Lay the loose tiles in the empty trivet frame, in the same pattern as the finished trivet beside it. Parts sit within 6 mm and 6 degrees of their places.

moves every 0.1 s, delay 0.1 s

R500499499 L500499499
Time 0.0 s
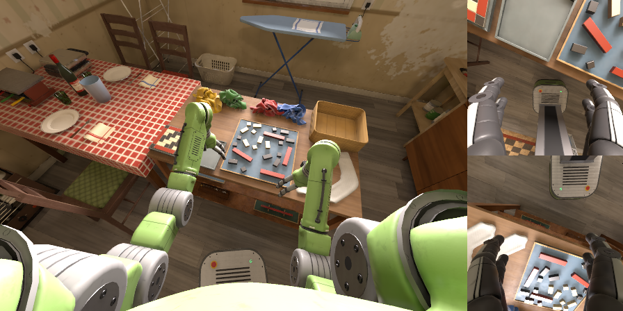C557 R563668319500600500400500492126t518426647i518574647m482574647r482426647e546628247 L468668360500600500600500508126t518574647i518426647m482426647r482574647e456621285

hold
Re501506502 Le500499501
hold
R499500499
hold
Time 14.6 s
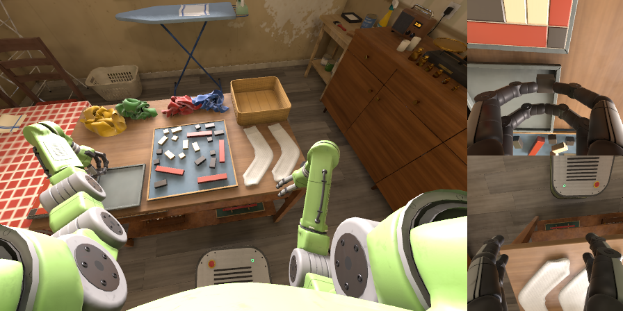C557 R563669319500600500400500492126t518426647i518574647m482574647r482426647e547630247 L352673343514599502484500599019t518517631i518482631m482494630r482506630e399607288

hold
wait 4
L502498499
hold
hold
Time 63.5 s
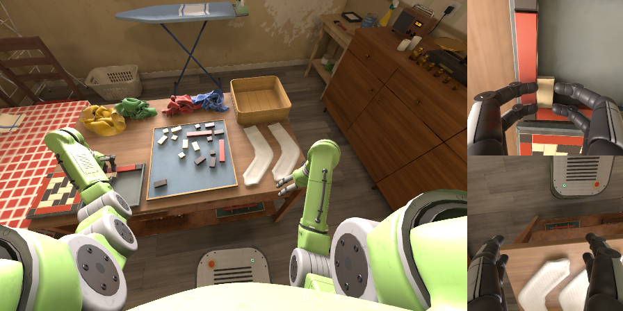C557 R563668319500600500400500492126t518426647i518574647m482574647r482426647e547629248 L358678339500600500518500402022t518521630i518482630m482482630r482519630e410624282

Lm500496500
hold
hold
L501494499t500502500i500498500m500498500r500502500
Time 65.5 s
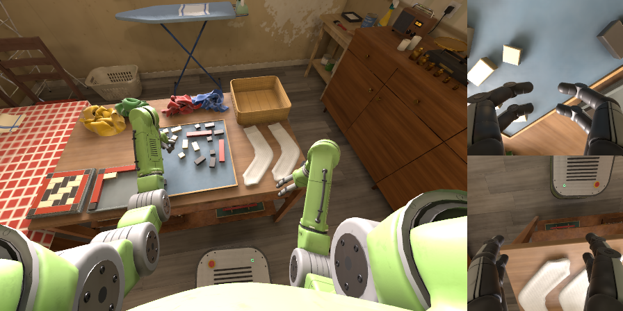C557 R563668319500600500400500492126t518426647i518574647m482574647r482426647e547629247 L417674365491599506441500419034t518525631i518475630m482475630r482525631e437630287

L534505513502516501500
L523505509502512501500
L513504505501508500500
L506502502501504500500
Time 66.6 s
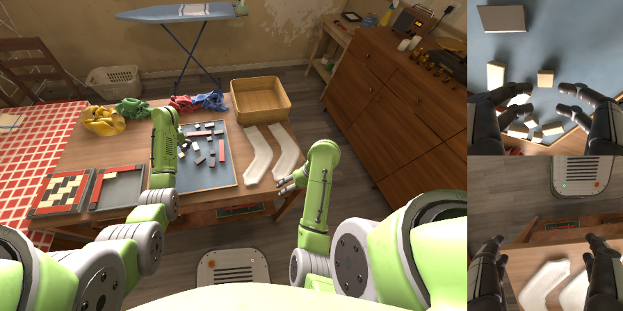C557 R563668319500600500400500492126t518426647i518574647m482574647r482426647e547629247 L431676371491599511425500434034t518525631i518475630m482475630r482525631e443629289

hold
hold
hold
L500504498
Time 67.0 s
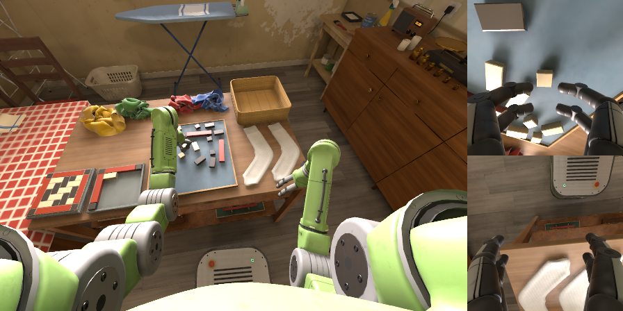C557 R563668319500600500400500492126t518426647i518574647m482574647r482426647e547629247 L430677371491599511425500434034t518525631i518475630m482475630r482525631e443629289

L501509498t500498500i500502500m500502500r500498500
L501510498500501500500t500497499i500503499m500503499r500497499
L500507500t500497500i500502500m500502500r500498500
L500504499t500496500i500505500m500505500r500495500
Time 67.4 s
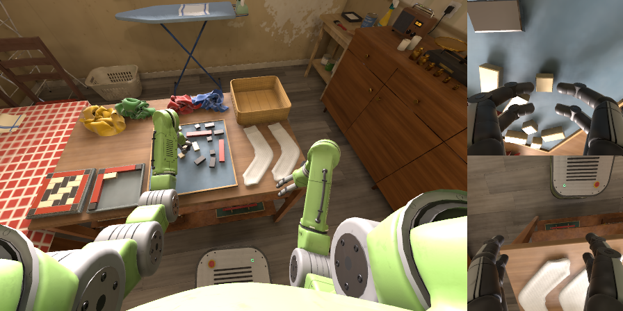C557 R563668319500600500400500492126t518426647i518574647m482574647r482426647e547629247 L430680371491599511424500435030t518523630i518477630m482477630r482523630e443630288

L500502499
Lt500497500i500504500m500504500r500495500
Lt500497500i500505500m500505500r500495500
Lt500502500i500499500r500495500
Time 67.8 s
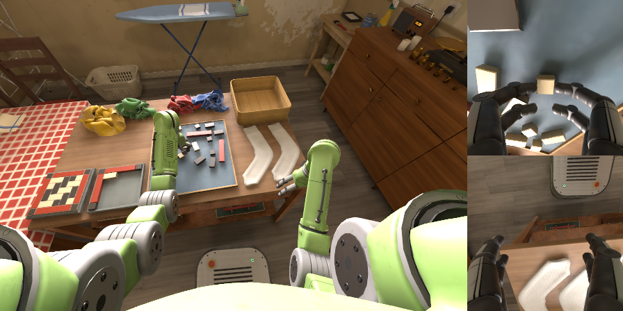C557 R563668319500600500400500492126t518426647i518574647m482574647r482426647e547629247 L430681371491599511424500435023t518520631i518481630m482481630r482518630e443630288

Li500499500m500505500r500495500
Lm500505500r500495500
Lr500495500
Lm500505500r500495500
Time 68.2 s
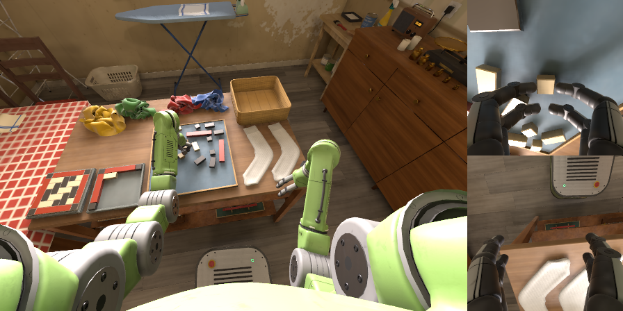C557 R563668319500600500400500492126t518426647i518574647m482574647r482426647e547629247 L430681371491599511424500435025t518522631i518480630m482487630r482512630e443630288

Lm500505500r500495500
Lm500505500r500495500
Lm500505500r500495500
Lt500497500i500501500m500501500r500499500
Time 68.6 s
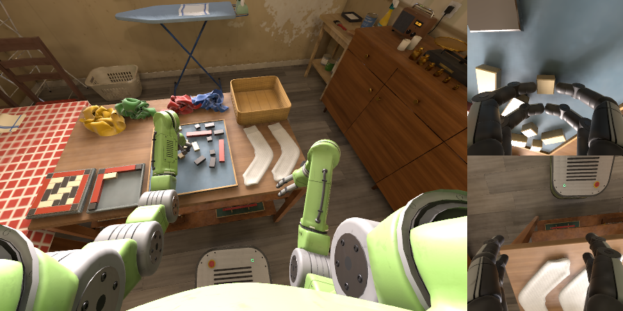C557 R563668319500600500400500492126t518426647i518574647m482574647r482426647e547629247 L430681371491599511424500435025t518522631i518480630m482492630r482507631e443630288

Lt500494499i500505499m500503498r500497498
Lt500495500i500502500m500503500r500498500
Lm500501499r500499499
Lt500495498i500504498m500504497r500495497
Li500506497m500505496r500494496
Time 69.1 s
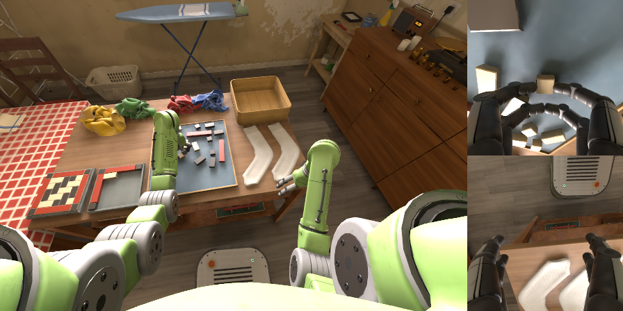C557 R563668319500600500400500492126t518426647i518574647m482574647r482426647e547629247 L430681371491599511424500435021t518518631i518481631m482493630r482506631e443630288

L500498499t500495498i500507497m500506497r500494497
L500493499
L499486499t500495498i500507497m500506497r500494497
L492480496500502500500i500508496m500507496r500493496
L484478492500505500500t500493497i500510496m500508496r500491496
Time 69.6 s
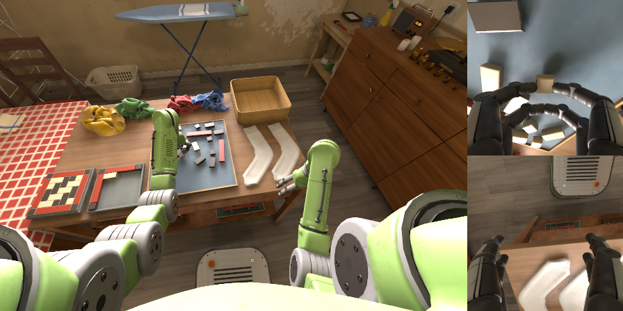C557 R563668319500600500400500492126t518426647i518574647m482574647r482426647e547629247 L430678371491599511424500435020t518517631i518481630m482494630r482505630e443630288

L474484486500507500500t500493496m500509495r500491495
L464492482500508500500t500492496i500511495m500510495r500490495
L456497479499509500500
L453499477499509501500
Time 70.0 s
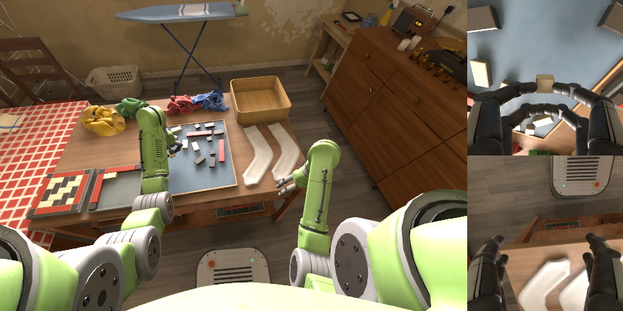C557 R563668319500600500400500492126t518426647i518574647m482574647r482426647e547629247 L420672366493599512418501442020t518517631i518481631m482494630r482505630e439631285

L451500475500509501500
L451499475500509500500
L451499475500509500500
L451500476500509501500
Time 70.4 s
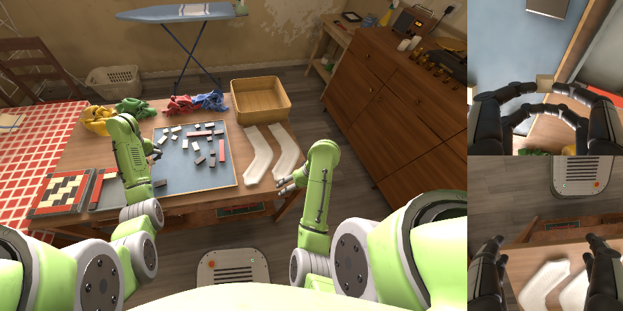C557 R563668319500600500400500492126t518426647i518574647m482574647r482426647e547629247 L399672356494599513411501454020t518517631i518481631m482494631r482505631e432632280

L451500476499509501500
L451499476499509501500
L451499475500509501500
L453499476500509500500
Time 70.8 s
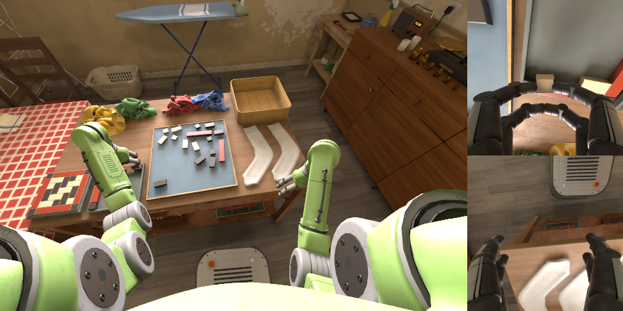C557 R563668319500600500400500492126t518426647i518574647m482574647r482426647e547629248 L378672346496599513406500467020t518517631i518481631m482494631r482505631e423631277

L459500479500509500500
L467500483500508501500
L478500488500506501500
L487499493500504501500
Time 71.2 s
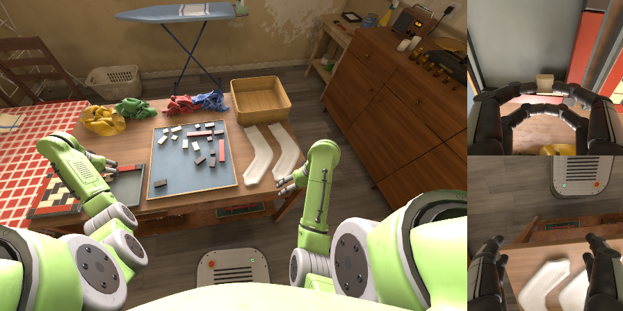C557 R563668319500600500400500492126t518426647i518574647m482574647r482426647e547629248 L360673337498599513402501480020t518517631i518481631m482494631r482505631e414628275

L494500496500502501500
hold
hold
hold
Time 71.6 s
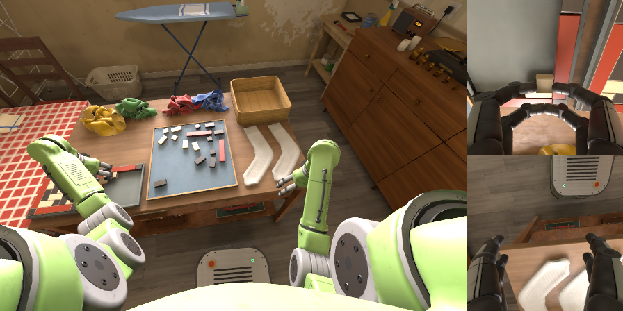C557 R563668319500600500400500492126t518426647i518574647m482574647r482426647e547629248 L356673335498599514401500484020t518517631i518481631m482494631r482505631e412627275

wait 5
L502498499
hold
hold
hold
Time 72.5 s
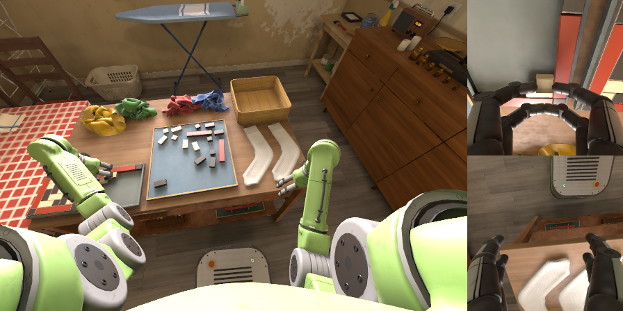C557 R563668319500600500400500492126t518426647i518574647m482574647r482426647e547629248 L357673335498599514401500484020t518517631i518481631m482494631r482505631e412627275

L501501500500501500500
L501504500
L501506500
L501507500
L501507499
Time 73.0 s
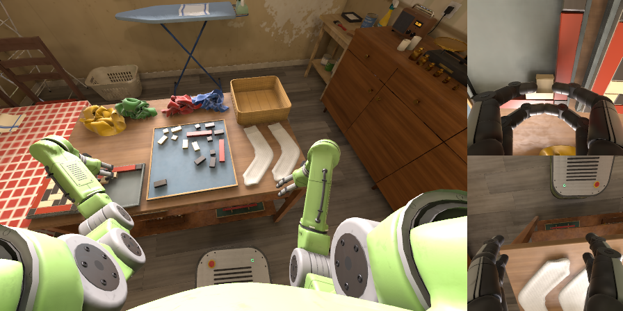C557 R563668319500600500400500492126t518426647i518574647m482574647r482426647e547629248 L357674335498599514401500484020t518517631i518481631m482494631r482505631e413628275

L500505499
L499503501
L498501502t500494497i500509497m500508496r500492496
Lt500498499i500503499m500503499r500497499
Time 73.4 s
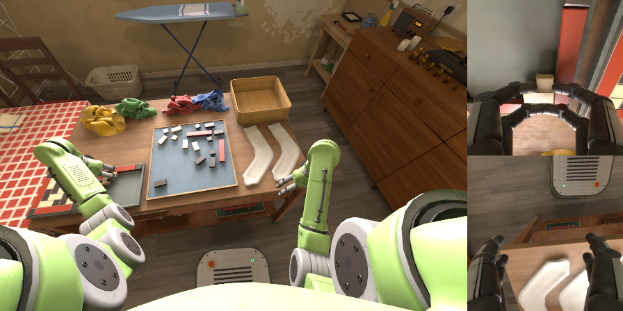C557 R563668319500600500400500492126t518426647i518574647m482574647r482426647e547629248 L356677336498599514401500484020t518517631i518481631m482494631r482505631e412628275

L500500499t500501500i500499500m500499500r500501500
Lt500502500
L501499499t500503500i500498500m500498500r500502500
Lt500503500i500497500m500498499r500502499
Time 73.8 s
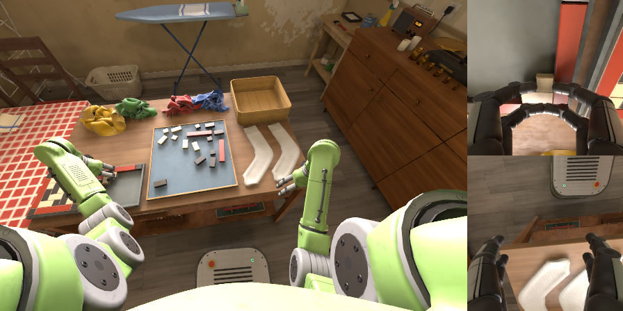C557 R563668319500600500400500492126t518426647i518574647m482574647r482426647e547629248 L356678336498599514401500484021t518518631i518480631m482492631r482507631e412628275

Lt500506501i500494500m500493500r500507500
Lt500509500i500491500m500486500r500516500
Lt500509500i500494500m500487500r500514500
Lt500507500i500498500
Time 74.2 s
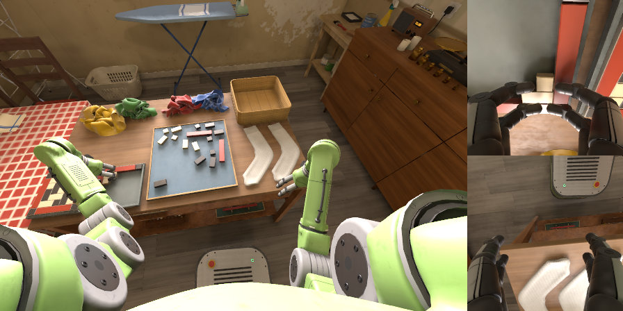C557 R563668319500600500400500492126t518426647i518574647m482574647r482426647e547629248 L356677336498599514401500484032t518523631i518475631m482486631r482513631e412628275

Lt500503500i500502500
Li500504500
Lt500499500i500504500
Lt500505501i500501499m500499499r500501499
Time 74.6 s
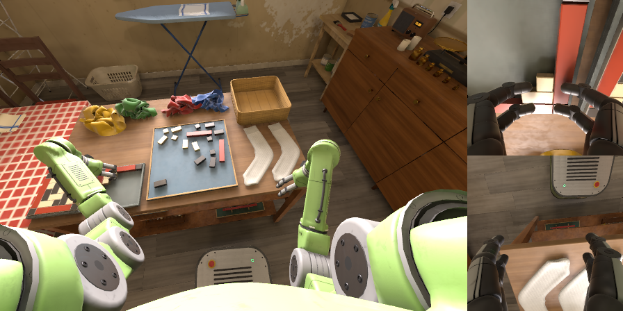C557 R563668319500600500400500492126t518426647i518574647m482574647r482426647e547629248 L356678336498599514401500484039t518529631i518474631m482477631r482523631e412628275

L501494499t500501500i500504498m500502498r500498498
L501489499500501500500t500495500i500499500m500498500r500502500
L505489499500505500500t500493499
L510493499499509500500r500503501
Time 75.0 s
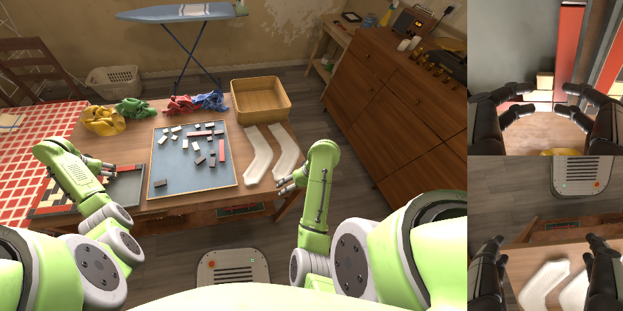C557 R563668319500600500400500492126t518426647i518574647m482574647r482426647e547629248 L356676336498599514401500485037t518530631i518477630m482477629r482522630e412627275

L516496498498514500500i500499500
L522498497498517500500
L527499497498519500500
L531499497498519500500
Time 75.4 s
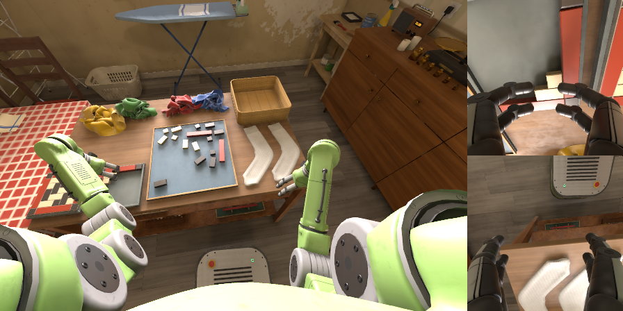C557 R563668319500600500400500492126t518426647i518574647m482574647r482426647e547629248 L362674335500599512400500504034t518525630i518475631m482475630r482525631e415628274

L532499496498519500500
L532499496498519500500e515508494
L531499496498519500500e514507494
L531500497498519500500e515506495
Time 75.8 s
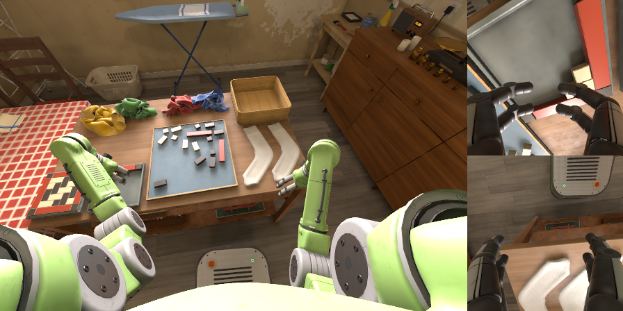C557 R563668319500600500400500492126t518426647i518574647m482574647r482426647e547629248 L377673334503600508406499535034t518525630i518475631m482475630r482525631e423632271

L532500497498519500500
L532500496498519500500
L531499496498519501500
L531499497498519501500
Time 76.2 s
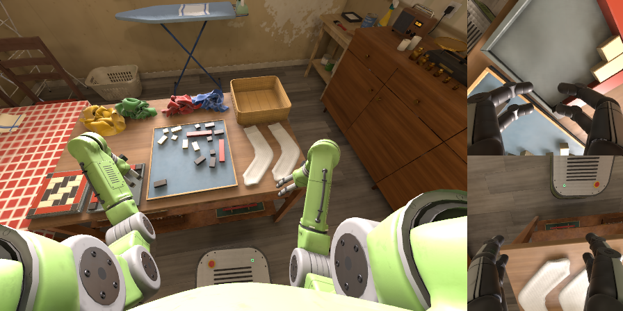C557 R563668319500600500400500492126t518426647i518574647m482574647r482426647e547629248 L389674333503600505418500557034t518525630i518475631m482475630r482525631e429633269

L532499497499519501500
L532500496499519501500
L531501496499519501500
L531501497499519501500
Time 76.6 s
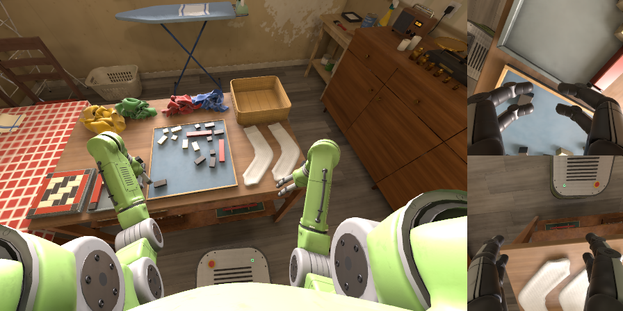C557 R563668319500600500400500492126t518426647i518574647m482574647r482426647e547629248 L402674332502600503438499578034t518525630i518475631m482475630r482525631e435634265

L528504497499518501500
L523507497499517501500
L515507498499514500500
L509506498499510500500
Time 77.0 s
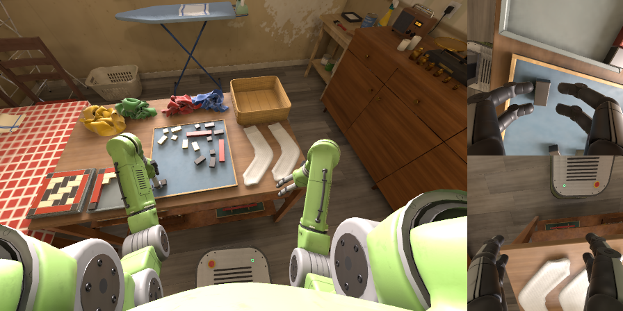C557 R563668319500600500400500492126t518426647i518574647m482574647r482426647e547629248 L414675331500600501461500592034t518525630i518475631m482475630r482525631e440635262

L505504499
hold
hold
hold
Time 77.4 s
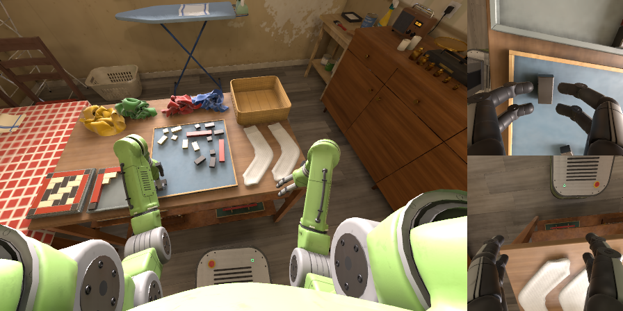C557 R563668319500600500400500492126t518426647i518574647m482574647r482426647e547629248 L416677331500600500469500595034t518525630i518475631m482475630r482525631e441636261

hold
hold
hold
L499500499
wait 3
L499504499
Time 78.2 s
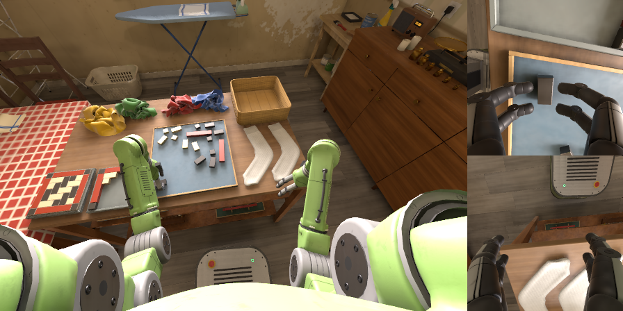C557 R563668319500600500400500492126t518426647i518574647m482574647r482426647e547629248 L416678331500600500469500595034t518525630i518475631m482475630r482525631e441636261

L499508499t500498500i500502500m500502500r500498500
L500509499501500500500t500498499i500504499m500503499r500497499
L500507499t500498500i500502500m500502500r500498500
L500504499t500496500i500505500m500505500r500495500
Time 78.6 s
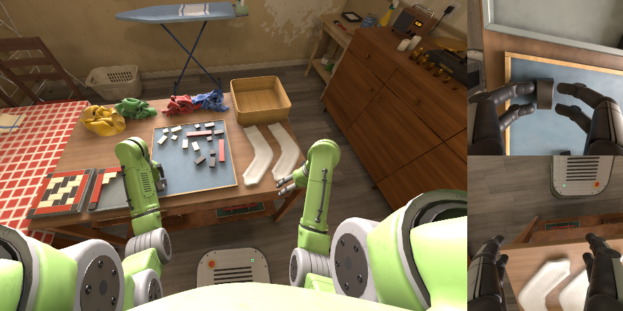C557 R563668319500600500400500492126t518426647i518574647m482574647r482426647e547629248 L416681330500600500469500595030t518523630i518477630m482477630r482523630e441637260

L500502499
Lt500497500i500505500m500505500r500495500
Lt500497500i500505500m500505500r500495500
Li500499500m500499500r500501500
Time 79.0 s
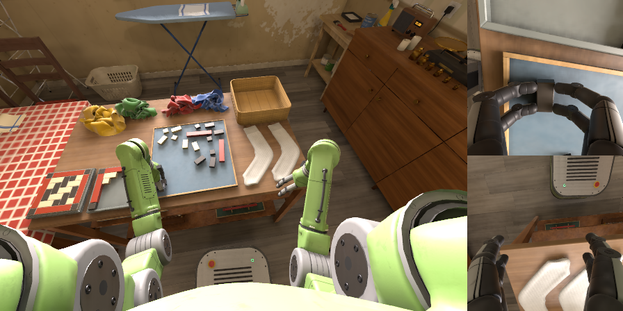C557 R563668319500600500400500492126t518426647i518574647m482574647r482426647e547629248 L416682330500600500469500595023t518520630i518481631m482481630r482519631e441637260

Lt500500499i500503498m500503498r500497498
L500499499t500499498i500506497m500505497r500494497
L500493499
L500485499t500498499m500506498
L496480499500495500500t500497499i500506498r500493497
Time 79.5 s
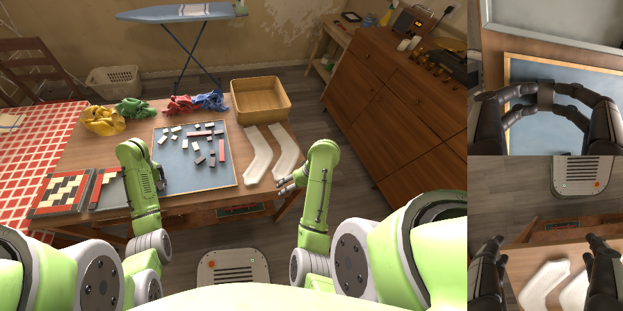C557 R563668319500600500400500492126t518426647i518574647m482574647r482426647e547629248 L416681330500600500469500595021t518520630i518483630m482482630r482519630e441637260

L491479498500490500500t500496499m500507498r500492497
L484485497500486500500t500496498i500507497r500491496
L479493496499483500500t500495498i500508497m500508497r500490496
L474497495499481500500i500509496m500509496r500489495
